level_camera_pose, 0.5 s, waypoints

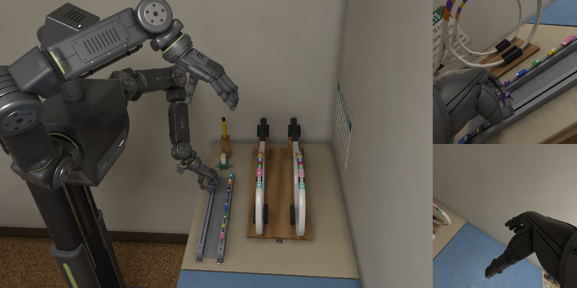R -41 375 720, 0 100 0, 98 0 -22, 81, tips 13 -10 103, 18 89 104, 3 90 105, -11 90 102, -24 88 86. L -104 1021 1182, 4 98 -17, -99 6 12, 2, tips 15 -27 90, 16 -47 91, 6 -37 55, -8 -33 50, -18 -33 45. Base. Camera 1097, -4 56 83, 100 8 0
R490594430500600500598500478081t500500500i500500500m500500500r500500500l500500500 L474755545504598483401506512002t500500500i500500500m500500500r500500500l500500500 B500500500

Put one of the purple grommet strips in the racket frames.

L487721552504598482401506513000t501495498i500504498m500499498r500499498l500499499
